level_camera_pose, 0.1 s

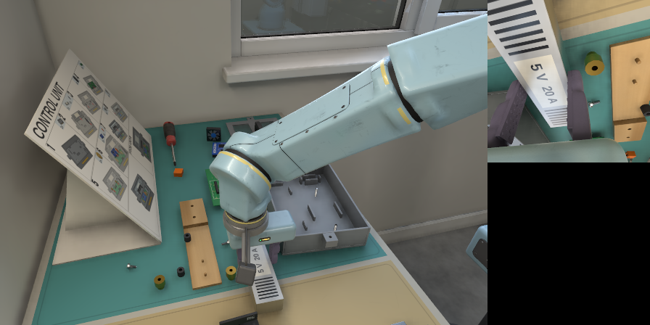R 6 460 377, 0 100 0, -98 0 -21, 43. Base. Camera 495, 0 57 82, 100 -1 0
R501615344500600500402500479043 B500500500

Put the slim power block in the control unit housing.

R501608345500600500402500478034
